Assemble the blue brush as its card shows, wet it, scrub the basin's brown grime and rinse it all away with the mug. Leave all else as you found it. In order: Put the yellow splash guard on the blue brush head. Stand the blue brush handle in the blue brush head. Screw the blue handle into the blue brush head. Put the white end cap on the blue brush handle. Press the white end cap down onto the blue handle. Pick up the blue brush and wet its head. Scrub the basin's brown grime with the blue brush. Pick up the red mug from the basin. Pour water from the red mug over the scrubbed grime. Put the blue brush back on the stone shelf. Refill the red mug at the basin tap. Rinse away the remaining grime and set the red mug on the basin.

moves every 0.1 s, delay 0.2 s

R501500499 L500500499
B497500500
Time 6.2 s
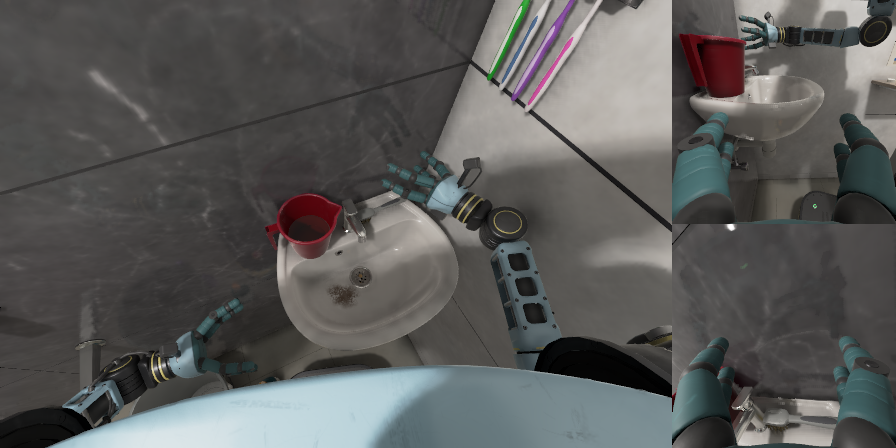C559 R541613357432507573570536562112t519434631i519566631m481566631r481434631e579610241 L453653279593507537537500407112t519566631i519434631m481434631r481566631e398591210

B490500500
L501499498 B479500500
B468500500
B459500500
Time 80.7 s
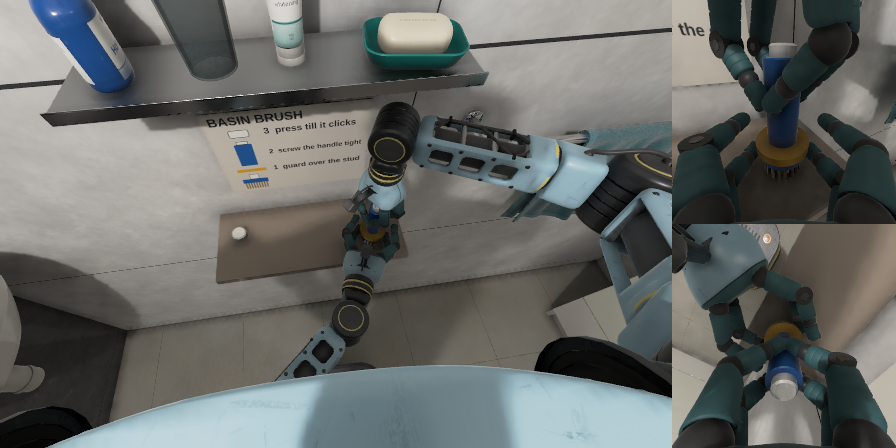C559 R523623333500600500437500577000t520496628i519508629m481510629r481490629e593566303 L523635332528512595596500472070t519543631i519457632m481467634r481529632e457611224

R500503499500530501500
R500503499500531501500
R500503499500531501500
R500503499499531500500
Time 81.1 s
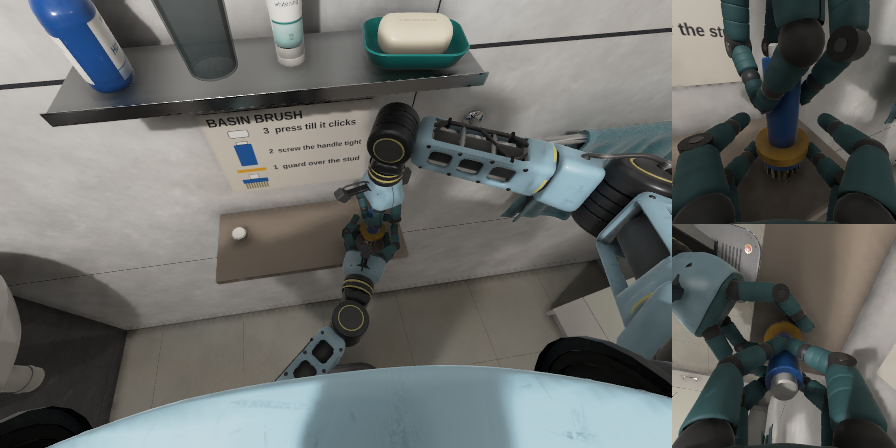C559 R523623333500600501466499594000t520496628i519508629m481510629r481490629e593567302 L523635332528512595596500472070t519543631i519457632m481467634r481529632e457611224

R500503499499530500500t498515491m500472483
R500503499500531500500
R500503499500531500500
R500503499500531500500
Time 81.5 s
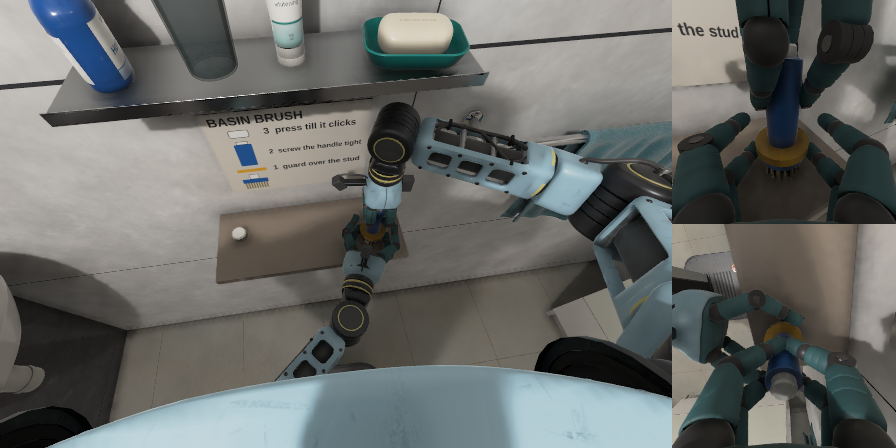C559 R523623333500600500502500600000t520496628i519508629m481510629r481491629e593569302 L523635332529512595596500471070t519543631i519457632m481467634r481529632e457611224

R499503499500528500500
R499503499500521501500
R499504498500515501500
R499504499500511500500
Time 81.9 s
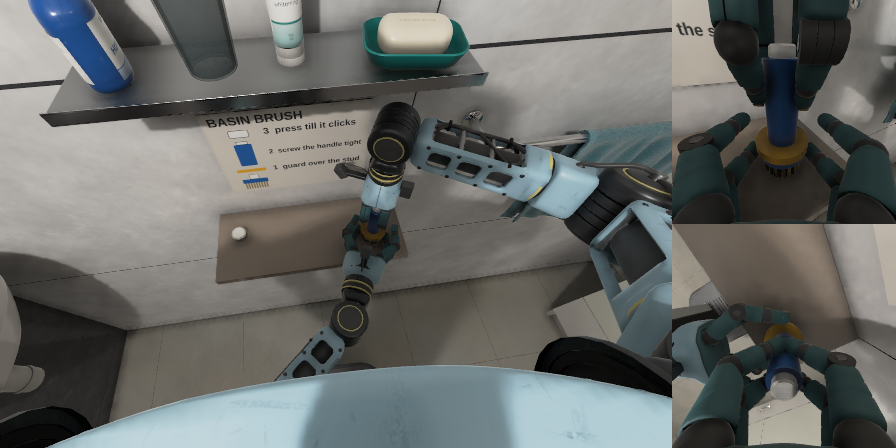C559 R523623333500600500536500593000t520495628i519507629m481510629r481491629e592571301 L523635331529512595596500471070t519543631i519457632m481467634r481528632e457611224

R499500500500500500500 L499500500500500500500
hold
hold
hold
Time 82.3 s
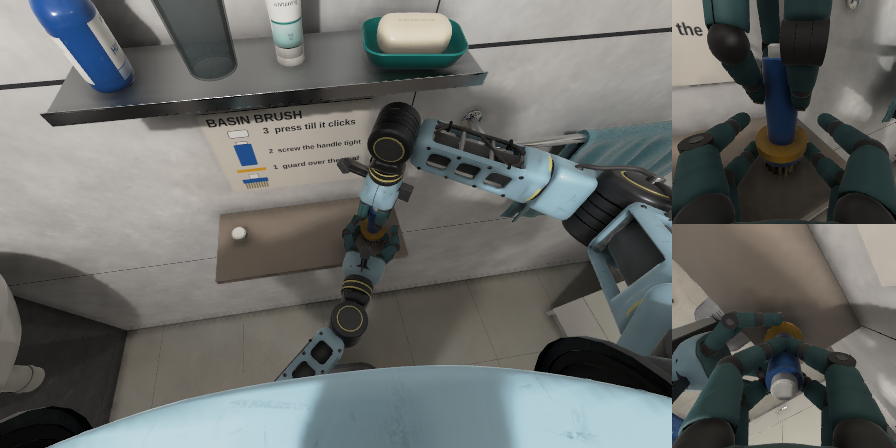C559 R523623334500600500547500588000t520495628i519508629m481510629r481492629e592571301 L523635331530512595595500470070t519543631i519457632m481467634r481528631e457611224

hold
Rt499516491i500473482
Rt499512493i500477486m500475486r500525485
Rt499501499i500491495m500489495r500510495
Rt499488502i500508501m500505501r500493501
Rt499485503i500513502m500510502r500489502
Rt499484503i500515502m500511502r500488502
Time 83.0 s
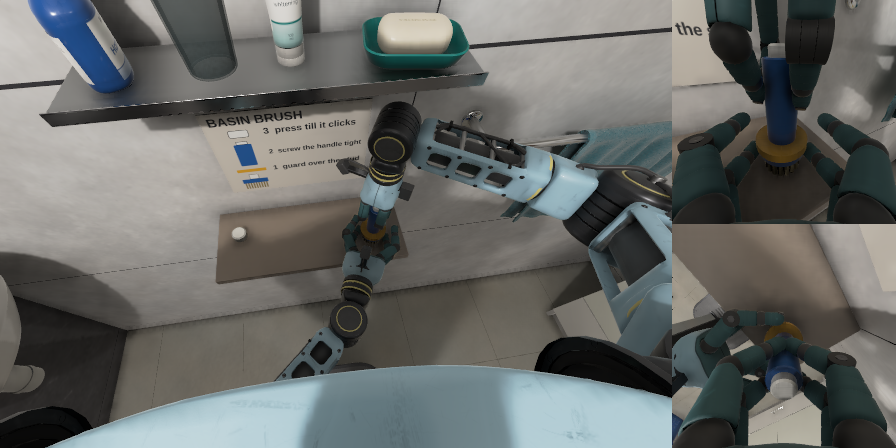C559 R523623334499600500544500590000t520495628i519508629m481510629r481491629e592571301 L523635331530512595595500470070t519543631i519457632m481467634r481528631e457611224

Rt499491501i500514502m500510501r500489501
Rt499498500i500506501m500505501r500496500
Ri500500501m500501500r500501500
Ri500498500m500498500r500502500
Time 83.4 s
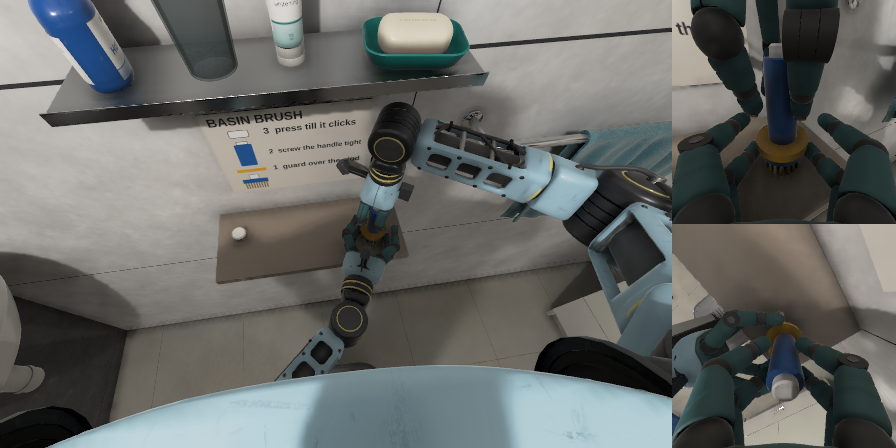C559 R523623333499600500544500590027t519478631i519521631m481521631r481479631e592571301 L523635331529512595596500470070t519543631i519457632m481468634r481529632e457611223

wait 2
Rt500493500i500507500m500507500r500492500 Lm500511498r500491498
Rt500486500i500514500m500514500r500486500 Lm500503500r500497500
Rr500487500 Lt500501500i500499500m500499500r500501500
Lt500504500i500496500m500497500r500503500
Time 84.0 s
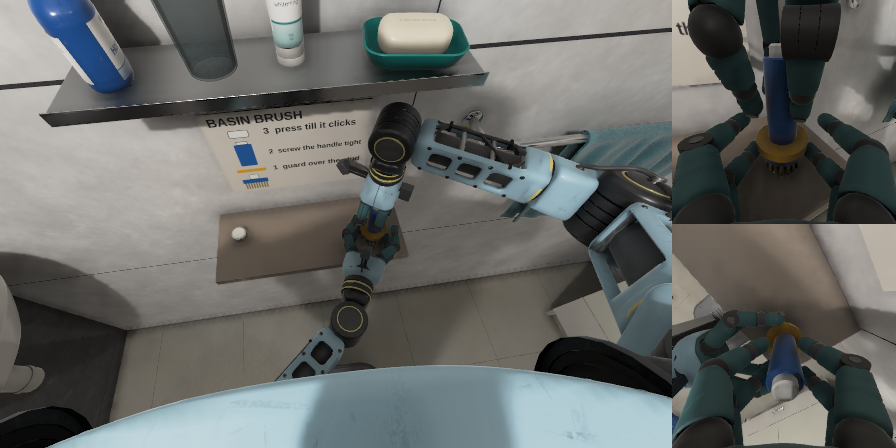C559 R523623333499600500544500590033t518475631i519524631m481524631r481476631e592571301 L523635331529512595596500471070t519543631i519457632m481467634r481529632e457611223

Lt500506500i500494500m500494499r500506500
Li500494500m500482497r500519499
Lt500501500i500499500m500486497r500515499
Lt500498500i500502500m500493498r500510499
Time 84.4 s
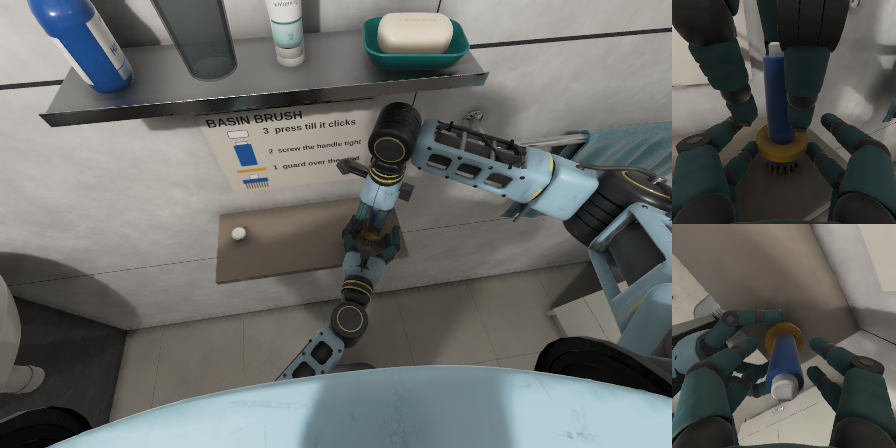C559 R523623333499600500544500590053t518465631i519535631m481534631r481466631e592571301 L523635331529513595596500471078t519547631i519453632m481462634r481533632e457611223

Lm500500499
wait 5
R499499499500499500500 L499499498
R499499499500493500500 L498498494
R499499498500485500500 L496497490m500501500
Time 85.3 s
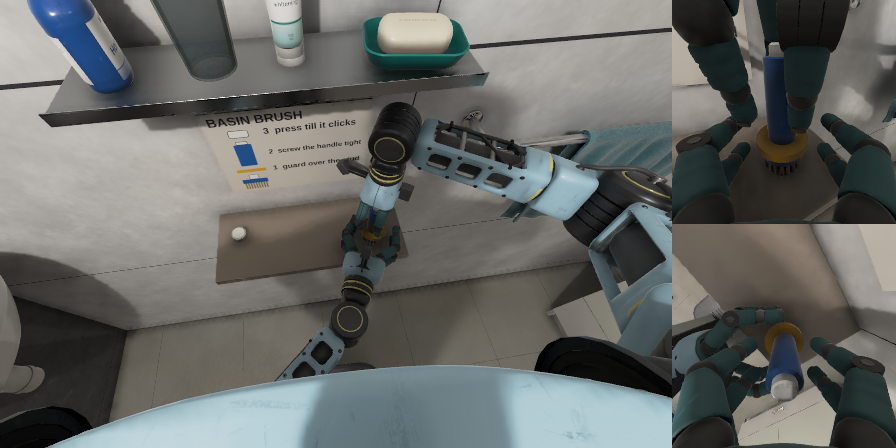C559 R523623333499600500544500590053t518465631i519535631m481534631r481465631e592571301 L523635331529512595596500471076t519546631i519454632m481453631r481546631e457611223

R499500498500475499500 L495496484
R499500497500466499500 L494496480
R499500498500458499500 L493495478
R499499498500452500500 L492494478
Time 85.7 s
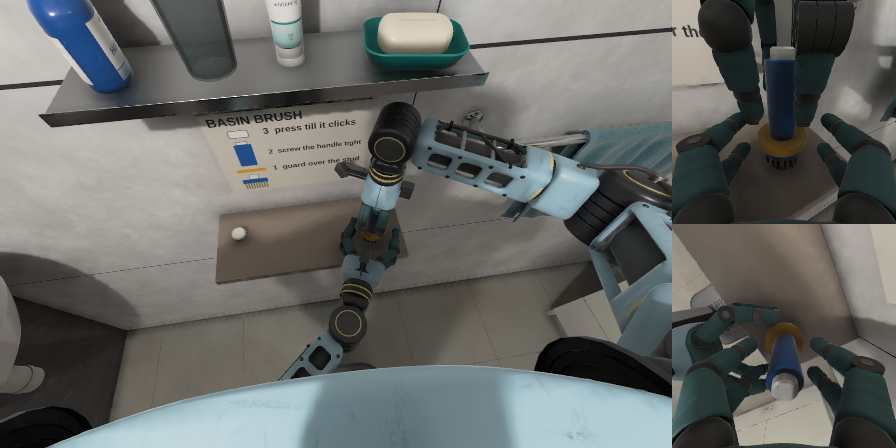C559 R523623333499600500530500595053t518465631i519535631m481535631r481465631e592571301 L522634328529513595596500471076t519546631i519454632m481454631r481546631e456610220

R499499498500450500500 L492495477
R499499498500449500500e501491503 L492496477
R500499498500449500500 L491497477
R500499499500449500500 L490498478
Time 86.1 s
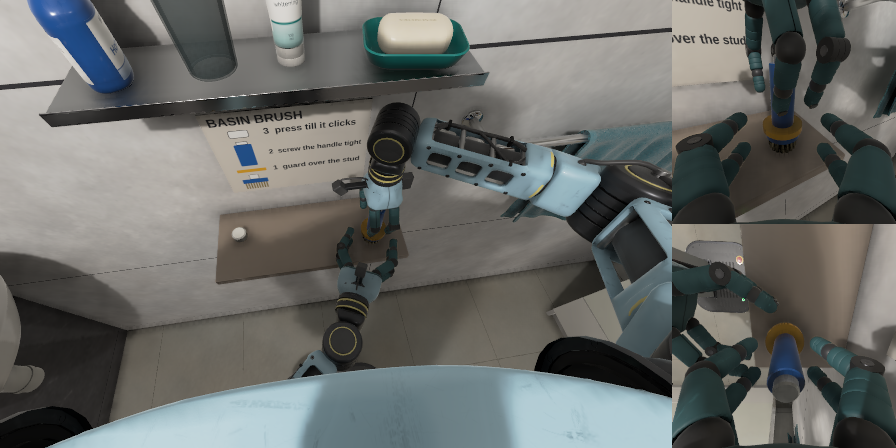C559 R523623333500600500476500597054t518465631i519535631m481535631r481465631e593569301 L520632321529513595596500471076t519546631i519454632m481454631r481546631e453609214

R499500499500449500500 L488499478501499499500
R499499499500449500500 L487501479
R499499499500449500500 L487502481501499500500
R499499499500449500500 L487502483501499500500
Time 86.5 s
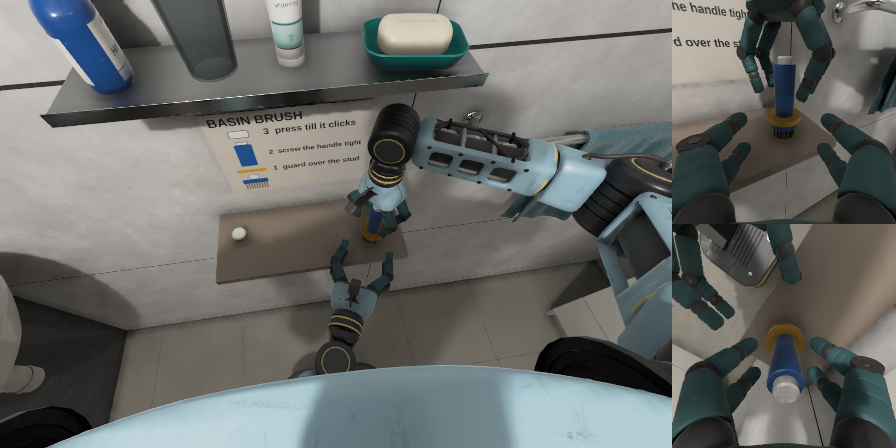C559 R523623333500600500424500565054t518465631i519535631m481535631r481465631e593567302 L517632313529512595596500471076t519546631i519454632m481454631r481546631e448608208

R499500499500449500500 L485503484502498500500
R500500498501452500500e502492502 L481505483
R501499495505458500500 L476506483502498500500
R503499491509467502500 L471507482501498500500
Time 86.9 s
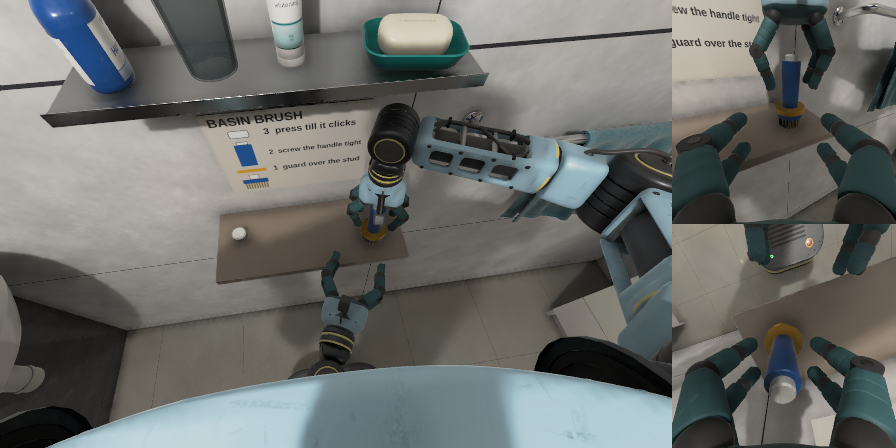C559 R523623333500600500400500509054t518465631i519535631m481535631r481465631e593565303 L512633307528511595596500472076t519546631i519454632m481454631r481546631e442607205

R505499487514477504500 L466508482502498500500
R507500483517486506500 L464509483502497499500
R507500481519493507500 L463510484
R507500479520497508500 L462510485502497499500
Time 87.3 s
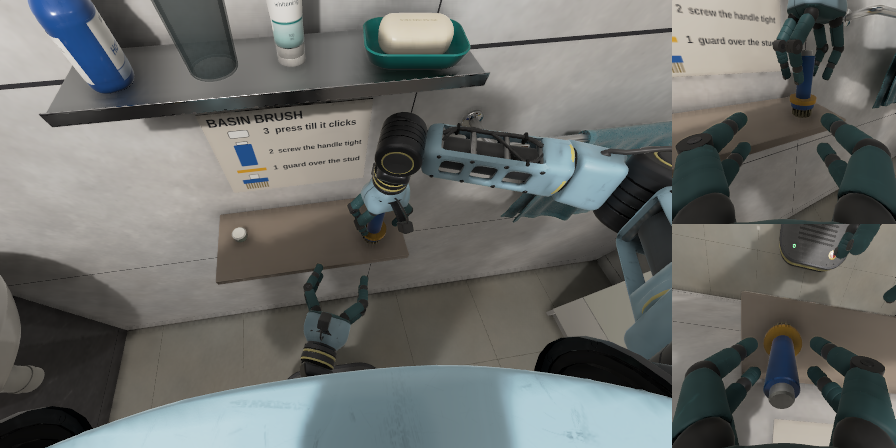C559 R524623331497600509406500466054t518465631i519535631m481535631r481465631e598563301 L503635301526510596597500474076t519546631i519454632m481454631r481546631e432605203

R504501473520498509500 L462510486502497500500
R497501467519497509500 L462510486502497500500
R483502460514495507500 L462509485
R468504458509492505500 L462509485502498500500
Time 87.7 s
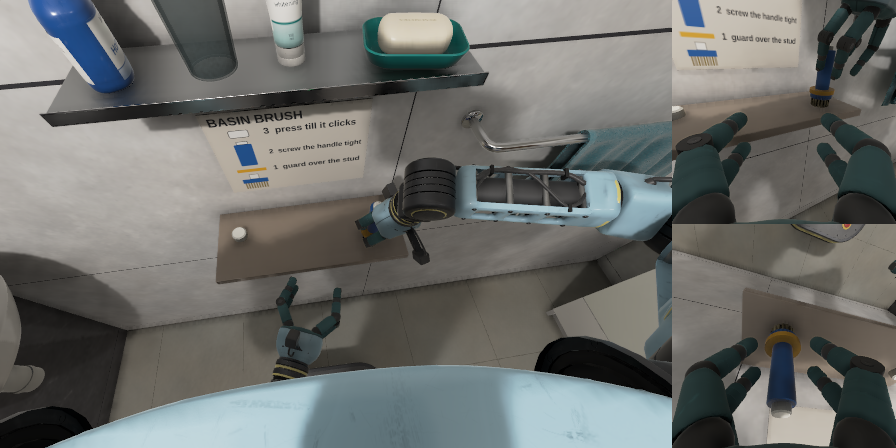C559 R526623325487594532408500460054t518465631i519535631m481535631r481465631e608563292 L490639296523508597597500477076t519546631i519454632m481454631r481546631e421602202

R451506470505490503500 L461510485502497500500
R438508485503488503500e452526529 L461510486
R431509498502487502500e443522532 L461510486502497500500
R429509504502487502500e441518528 L462510487502497499500
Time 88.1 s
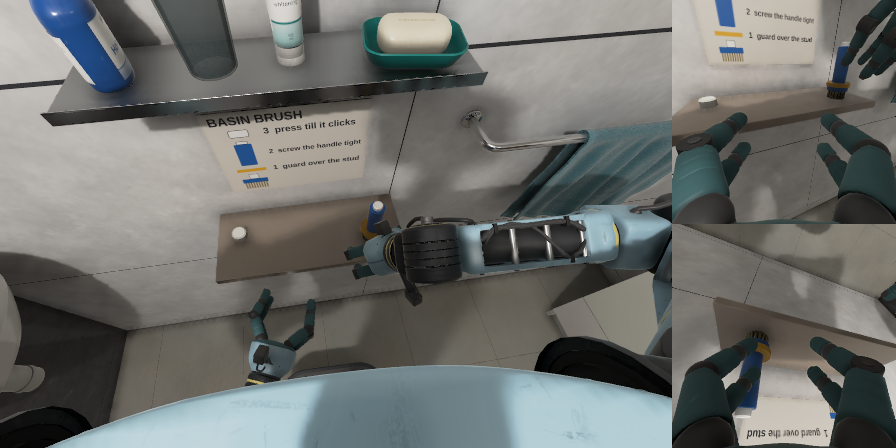C559 R517624312477587543412500452054t518465631i519535631m481535631r481465631e605570292 L476642292521506598598500479076t519546631i519454632m481454631r481546631e411597202

R430509507502488502500e441514523 L462510486
R430508508502488502500 L463509486502497500500
R430508509502488503500 L463509487
R430508510503487503500 L463510489502497500500
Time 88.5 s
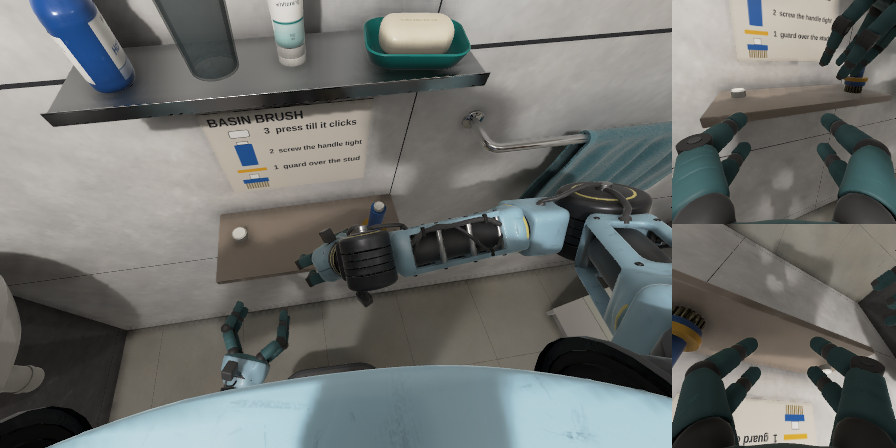C559 R493628312469586541420500440054t518465631i519535631m481535631r481465631e585577302 L463646287518504598598500482076t519546631i519454632m481454631r481546631e405592202

R432508515503488503500 L464509493
R435507522502488502500 L466508498502497500500
R443506533502489502500 L471507503e492497508
R452504540502491502500 L477505505501497500500e494499508
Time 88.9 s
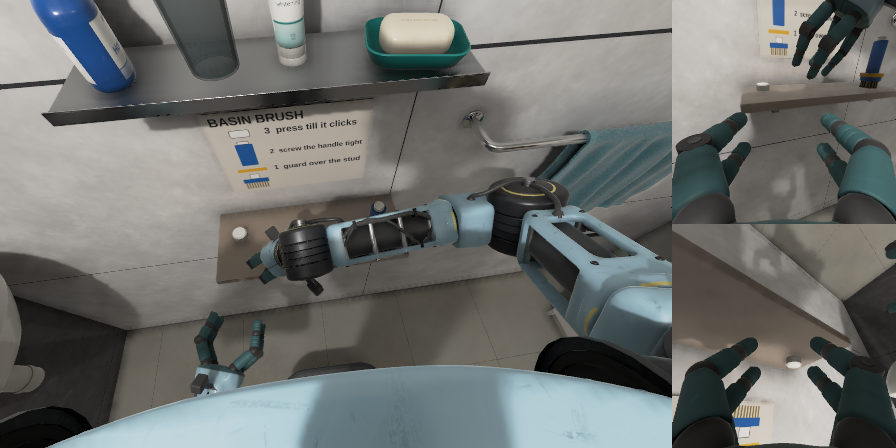C559 R468631316461584538430500429054t518465631i519535631m481535631r481465631e565579306 L450649283516502599599500484076t519546631i519454632m481454631r481546631e400589203

R465502539502493502500 L483504506
R477500532501495502500 L488503505
R488500519 L493501502501499500500
R496499509
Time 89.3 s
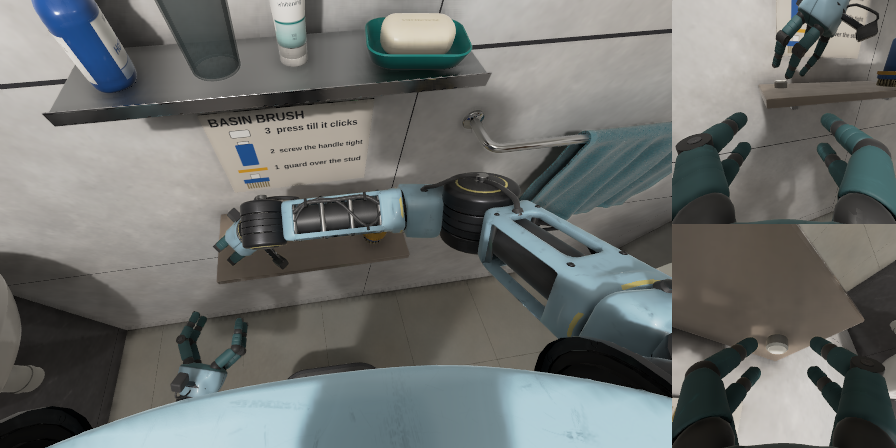C559 R450633328456583535439501421054t518465631i519535631m481535631r481465631e550577306 L441651284513501599599500487076t519546631i519454632m481454631r481546631e398588206

hold
hold
hold
hold
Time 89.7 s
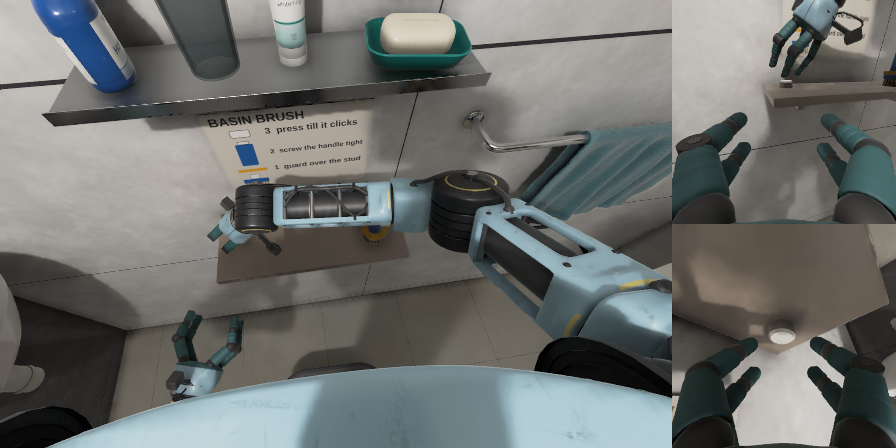C559 R446633333454582534441500420054t518465631i519535631m481535631r481465631e547576306 L438652285512500599599500488076t519546631i519454632m481454631r481546631e397588206

hold
R502500500 L502499500
R503500500 L503499500
hold
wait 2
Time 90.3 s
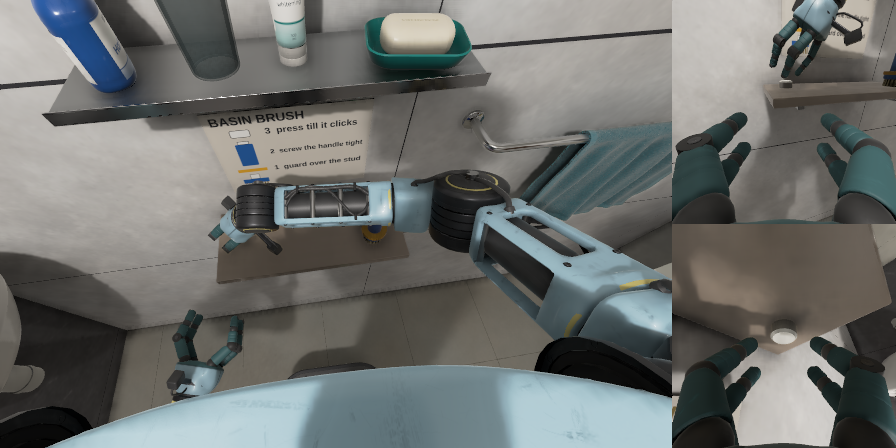C559 R447634333454582534440500420054t518465631i519535631m481535631r481465631e547576306 L439652285512500599599500488076t519546631i519454632m481454631r481546631e398588206

hold
R498505501t500502500i500497500m500497500r500503500
R495511504500499501500t500510499i500485498m500485498r500515498
R492516505t500504499i500494499m500494499r500506499
R492516505501498501500t500513498i500481496m500481496r500519496
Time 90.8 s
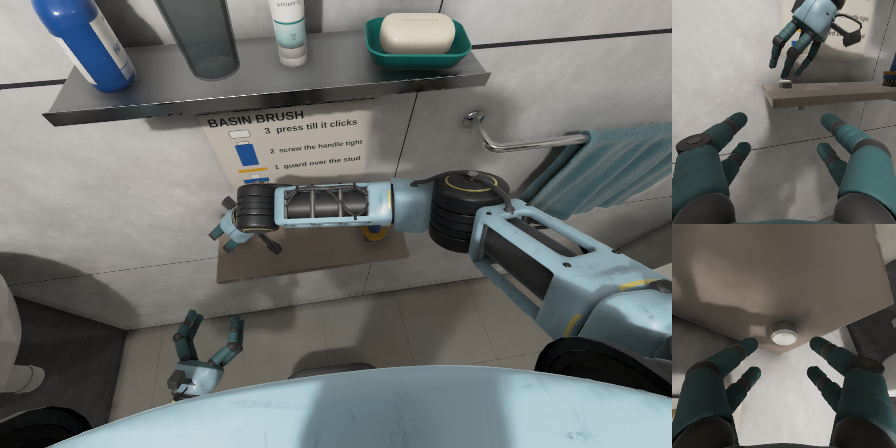C559 R446635334454582534440500420051t518466631i519533631m481533631r481467631e547577306 L439652285512500599599500488076t519546631i519454632m481454631r481546631e398588206

R495510503t500497501i500505501m500505501r500495501
R498504501t500496501
R500501500500500500500t500493501i500511502
Rt500498500i500505500
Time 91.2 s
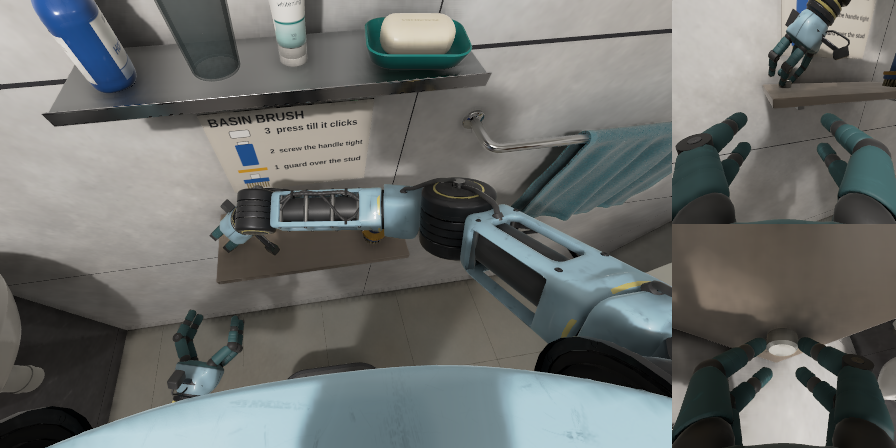C559 R444639335453582534442500418035t518473631i519524630m481523630r481476630e544578304 L439652285512500599599500488076t519546631i519454632m481454631r481546631e398588206

Ri500503500
Rt500505500i500495500m500495500r500505500
Ri500495500r500505500
Rt500505500m500495500r500505500
Rt500505500i500495500m500495500r500505500
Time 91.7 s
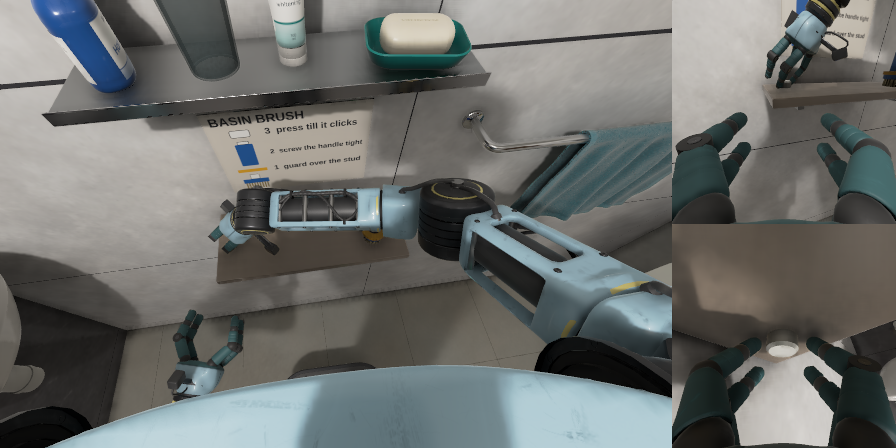C559 R443640335453582533442500418044t518470631i519531631m481530631r481470631e543578304 L439652285512500599599500488076t519546631i519454632m481454631r481546631e398588206

Rt500505500i500495500m500495500r500505500
Rt500505500i500495500m500495500r500505500
Rt500505500i500495500m500495500r500505500
Rt500499500i500500499m500495500r500505500
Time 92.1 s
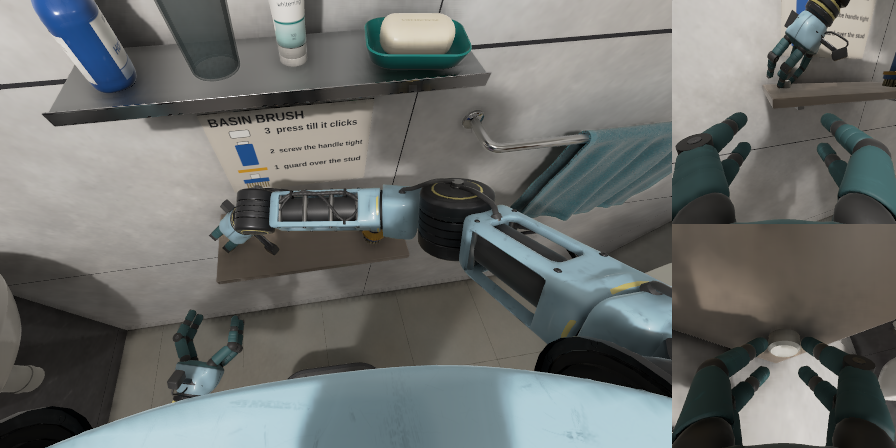C559 R443640336453582533442500419032t518477631i519525631m481523631r481476631e543578304 L439652285512500599599500488076t519546631i519454632m481454631r481546631e398588206

Rt500499500m500495500r500505500
Rm500495500r500505500
Rm500495500r500505500
Ri500501501m500495500r500505500
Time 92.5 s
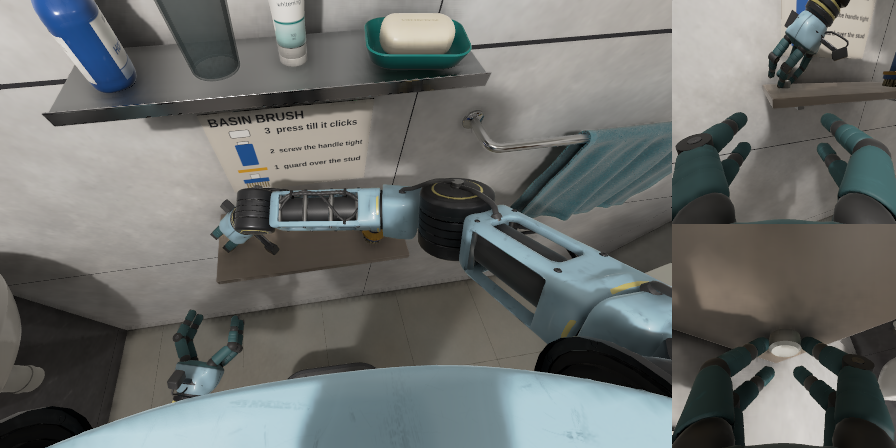C559 R443640336453582533442500419032t518477631i519525631m481518631r481482631e543578304 L439652286512500599599500488076t519546631i519454632m481454631r481546631e398588206

Rm500495500r500505500
Rm500495500r500505500
Rm500495500r500505500
Rm500495500r500505500
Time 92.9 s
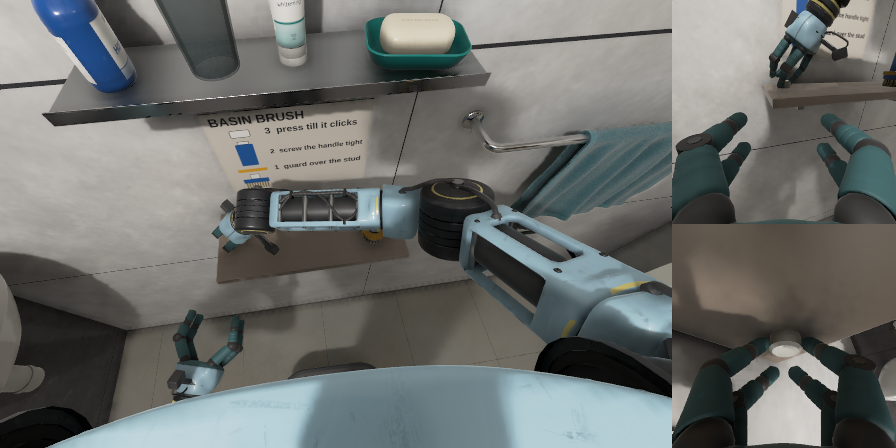C559 R443640336453582533442500419033t518477631i519526631m481512631r481488631e543578304 L439652286512500599599500488076t519546631i519454632m481454631r481546631e398588206

Rm500495500r500505500
Rt500504499i500494499m500496498r500504498
Rt500507498i500490497m500493496r500507496
hold
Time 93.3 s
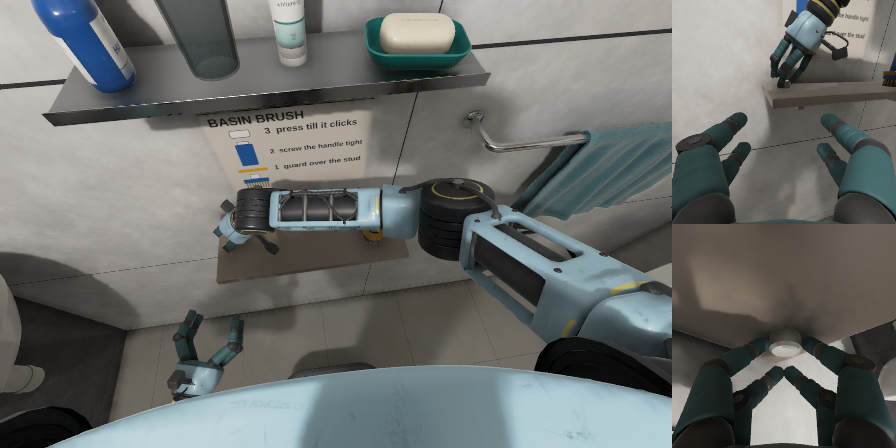C559 R443640336453582533442500419033t518477631i519526631m481507632r481493631e543578304 L439652285512500599599500488076t519546631i519454632m481454631r481546631e398588206

Ri500491498
hold
hold
R503489496
R505477494500501500500
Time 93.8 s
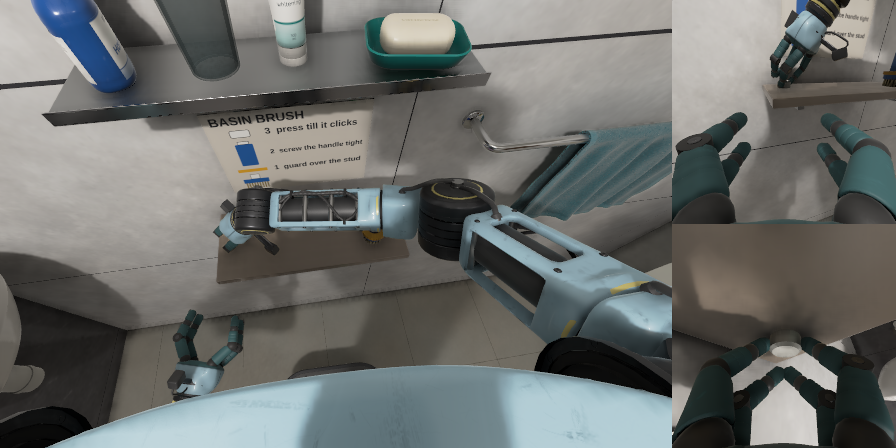C559 R443640336453582533442500419029t518479631i519524631m481506630r481494630e543578304 L439652285512500599599500488076t519546631i519454632m481454631r481546631e398588206

R510461491500502500500
R514449489500503500500t500506499i500490498m500492497r500508497
R519440487500503500500t500507498i500488497m500491496r500509496e520478515
R522436486500504500500t500508498i500487497m500489495r500511495e521475515
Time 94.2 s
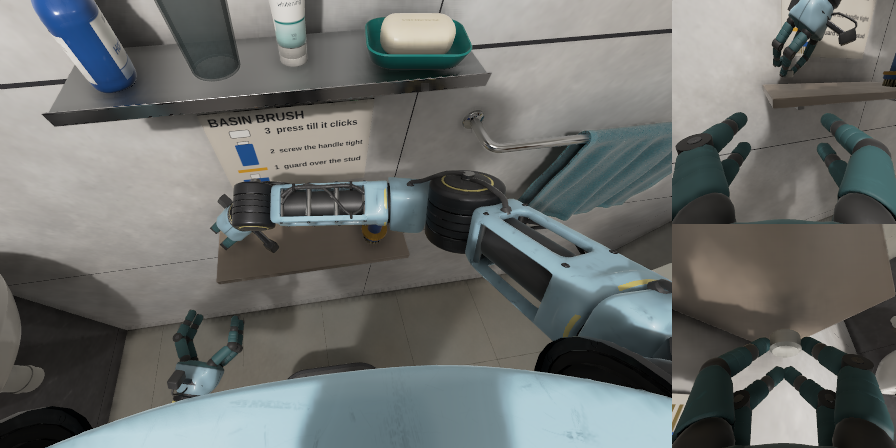C559 R445631333454582534441500419029t518479631i519524631m481506630r481494630e546576305 L439652285512500599599500488076t519546631i519454632m481454631r481546631e398588206

R529437486500505500500t500509497i500485496m500488494r500512494
R537442487500507500500t500511497i500484495m500486493r500514493
R550457491500509500500i500483495
R561473495500511500500r500514493
